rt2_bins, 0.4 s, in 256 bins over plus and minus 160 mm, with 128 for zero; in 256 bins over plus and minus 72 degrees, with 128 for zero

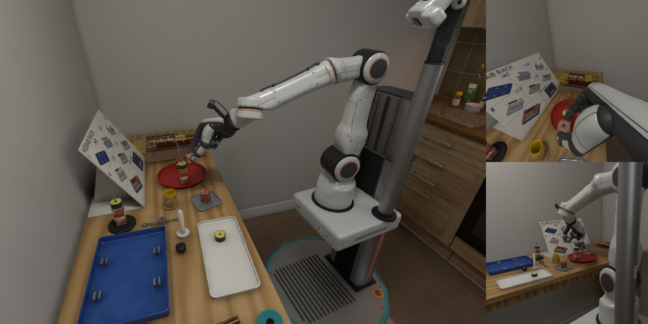R 585 -203 1031, 61 -2 -79, -5 -100 -1, 14, tips 21 42 176, 22 89 178, 9 64 89, -14 60 80, -31 59 72. Base. Camera 768 667 1481, -36 -80 -48, -91 41 0

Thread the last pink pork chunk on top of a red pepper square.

0 122 58 144 128 128 129 255 128 128 128 128 128 128 128 128 128 128 128 128 128 128 128 128 128 128
